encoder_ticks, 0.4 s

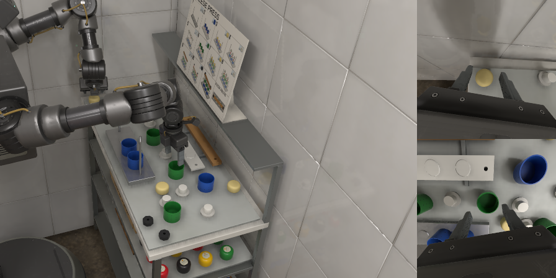R joints 113 28 -126 96 -60 13 -33, 581 -255 99, 10 2 -99, 17 -99 -1, 67. L joints 114 -1 -144 120 -75 1 93, 465 299 74, 17 66 -74, 97 -25 0, 60. Torso joints 719. Base. Camera -50 -1458 1219, 43 67 -60, 88 -47 9
3329,2371,616,3138,1367,2191,1668,67,3340,2040,407,3410,1197,2060,3109,60,719,0,0,2048

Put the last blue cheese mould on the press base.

3272,2476,636,2998,1422,2214,1128,67,3339,2041,406,3410,1198,2059,3109,60,719,0,0,2048
